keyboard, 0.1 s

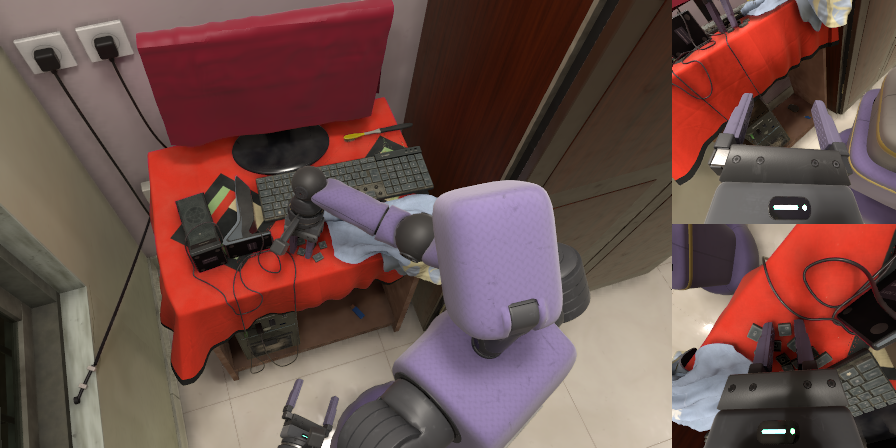R -53 1021 481, -11 95 -30, -94 0 35, 23. L -19 1068 203, 30 13 95, 85 42 -32, 68. Camera 1786, 2 88 47, 100 -2 0

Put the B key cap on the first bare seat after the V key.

-
